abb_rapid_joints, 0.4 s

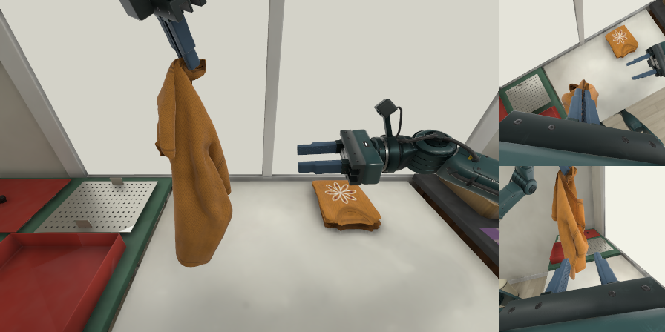R joints 68 61 -67 106 -29 42 -76, 472 -106 1127, 15 98 -15, 99 -14 8, 45. L joints 121 29 -77 85 -80 99 19, 488 93 1300, 40 -17 -90, -65 -75 -15, 4. Torso joints 412. Base. Head 0 35. Camera 117 0 1357, 82 0 -57, 0 -100 0
T_ROB_R: MoveAbsJ [67.5,61.5,-66.8,105.6,-29.2,42.4,-75.9], vmax, fine, tool0;
T_ROB_R: g_MoveTo 44.6;
T_ROB_L: MoveAbsJ [121.1,28.6,-76.6,85.5,-79.8,99.0,18.7], vmax, fine, tool0;
T_ROB_L: g_MoveTo 3.7;
Set_torso [412.0];
Set_base [0.0,0.0,0.0];
Set_head [-0.1,35.0];

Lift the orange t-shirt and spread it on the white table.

T_ROB_R: MoveAbsJ [68.7,60.7,-66.6,105.2,-29.2,42.9,-74.6], vmax, fine, tool0;
T_ROB_L: MoveAbsJ [120.7,27.9,-75.8,85.6,-80.4,99.3,7.1], vmax, fine, tool0;
T_ROB_L: g_MoveTo 0.0;
Set_base [0.2,0.0,0.0];
